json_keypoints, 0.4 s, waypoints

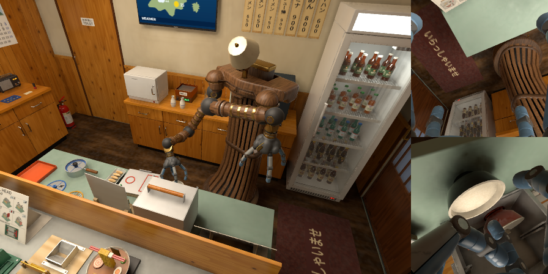R 666 -25 87, 25 62 -74, 27 69 67, 0, tips 0 34 122, 75 0 179, 0 33 179, -75 0 179. L 485 520 543, -1 0 -100, 77 -64 0, 195, tips 0 110 179, 110 0 179, 0 -110 179, -110 0 179. Base. Camera 1279 912 1319, -56 -58 -60, -74 68 3
{"right": {"points": [636.2, -99.2, 176.6, 663.6, -31.8, 80.6, 669.1, -18.0, 94.0], "thumb": [0.0, 34.5, 122.1], "index": [74.6, 0.1, 178.8], "middle": [-0.4, 32.6, 178.6], "ring": [-75.0, 0.0, 178.9]}, "left": {"points": [485.9, 520.1, 662.7, 567.8, 450.8, 542.4, 402.4, 588.7, 543.1], "thumb": [0.0, 109.7, 178.9], "index": [109.7, 0.0, 178.8], "middle": [0.0, -109.8, 178.8], "ring": [-109.8, 0.0, 178.8]}, "base": [0.0, 0.0, 0.000]}

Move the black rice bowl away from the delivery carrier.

{"right": {"points": [642.1, -82.7, 139.2, 669.7, -14.8, 43.7, 675.2, -1.0, 57.2], "thumb": [0.0, 34.2, 121.8], "index": [74.6, 0.1, 178.7], "middle": [-0.4, 32.3, 178.5], "ring": [-74.6, 0.0, 178.9]}, "left": {"points": [486.0, 520.1, 662.7, 568.0, 450.8, 542.4, 402.6, 588.7, 543.0]}, "base": [0.0, 0.1, 0.000]}
